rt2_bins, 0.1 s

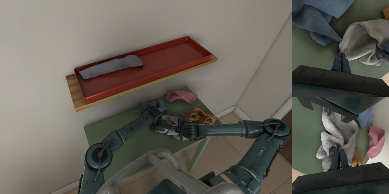R 418 -329 33, 54 -22 -81, 76 -30 58, 4. L 476 -218 17, 16 -19 -97, -78 -62 -1, 4. Base. Camera 53 44 836, 60 -29 -75, -44 -90 -1

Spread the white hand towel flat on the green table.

0 126 128 132 128 128 128 249 128 129 132 128 128 128 246 128 128 128
